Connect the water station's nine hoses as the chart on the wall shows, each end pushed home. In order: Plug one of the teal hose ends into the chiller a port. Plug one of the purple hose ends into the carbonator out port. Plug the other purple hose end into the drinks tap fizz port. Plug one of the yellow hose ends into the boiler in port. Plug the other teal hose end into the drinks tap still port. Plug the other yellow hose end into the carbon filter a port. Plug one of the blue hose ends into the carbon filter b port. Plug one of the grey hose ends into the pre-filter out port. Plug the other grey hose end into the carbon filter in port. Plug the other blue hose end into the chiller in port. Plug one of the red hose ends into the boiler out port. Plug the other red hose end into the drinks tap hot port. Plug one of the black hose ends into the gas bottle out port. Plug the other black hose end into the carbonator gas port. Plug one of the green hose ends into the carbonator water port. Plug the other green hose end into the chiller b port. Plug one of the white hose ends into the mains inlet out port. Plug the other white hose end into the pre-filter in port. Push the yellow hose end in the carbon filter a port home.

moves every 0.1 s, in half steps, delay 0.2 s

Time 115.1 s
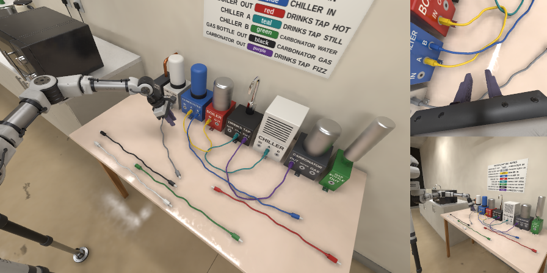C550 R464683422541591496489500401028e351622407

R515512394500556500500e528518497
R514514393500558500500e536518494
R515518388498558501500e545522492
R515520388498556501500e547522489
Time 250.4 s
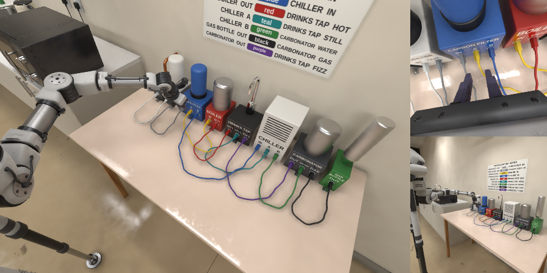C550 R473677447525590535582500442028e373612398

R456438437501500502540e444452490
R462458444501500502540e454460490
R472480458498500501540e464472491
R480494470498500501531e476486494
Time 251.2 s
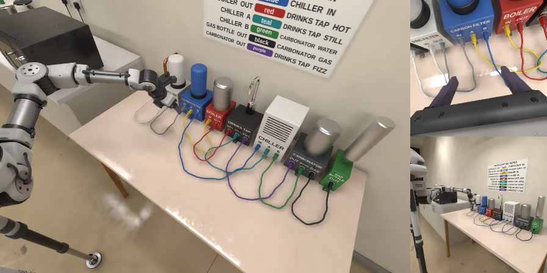C550 R462665431525591534581500442090e359602396

hold
hold
hold
hold
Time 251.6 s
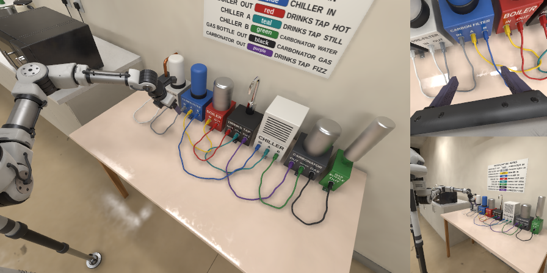C550 R462665431525591534581500442090e359603396

hold
hold
hold
hold
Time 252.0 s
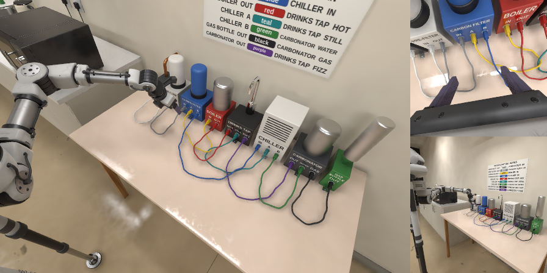C550 R462665431525591534581500442090e359603396

done
